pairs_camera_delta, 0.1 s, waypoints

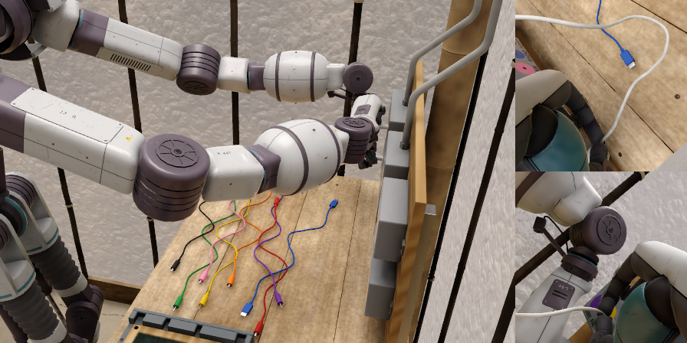R 312 -117 1355, 50 28 82, 15 -96 24, 0, tips 26 47 132, 28 68 135, 9 55 80. L 337 -37 1514, 50 56 67, 25 -83 50, 0, tips 27 -48 132, 28 -68 135, 9 -55 81. Base. Camera 872, 0 -85 -52

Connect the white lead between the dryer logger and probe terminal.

R: position x=-4 y=-2 z=-7 rotation rx=+0.0 ry=+0.3 rz=-0.1 grip=+12 thumb thumb_x=-2 thumb_y=-13 thumb_z=+2 index index_x=-2 index_y=+14 index_z=+1 middle middle_x=+0 middle_y=-1 middle_z=+12 | L: position x=-4 y=-3 z=-4 rotation rx=+0.3 ry=-0.8 rz=+0.3 grip=+13 thumb thumb_x=-3 thumb_y=+14 thumb_z=+1 index index_x=-2 index_y=-14 index_z=+0 middle middle_x=+0 middle_y=+0 middle_z=+11 | base forward=+0 left=+0 turn_left=+0.0
